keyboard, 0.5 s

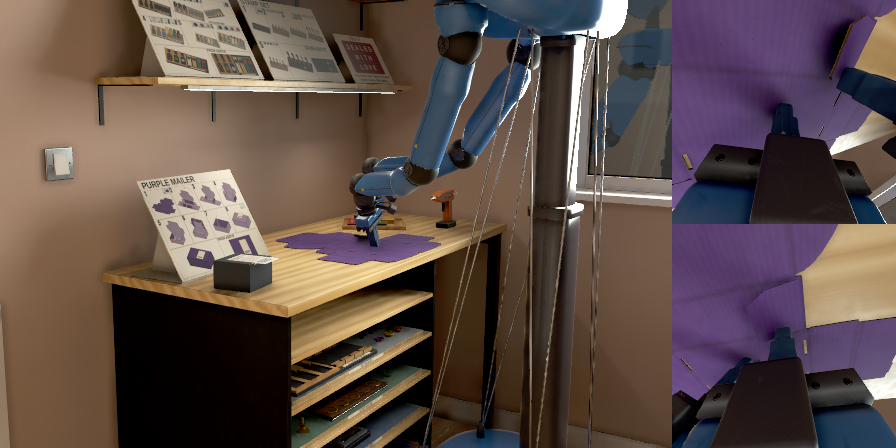R 126 462 2614, 0 100 0, 53 0 85, 0. L 131 478 2518, 22 90 37, 49 -43 76, 0. Base. Camera 493, 0 16 99, 100 -1 0

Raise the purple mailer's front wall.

R> d94 r13 s72
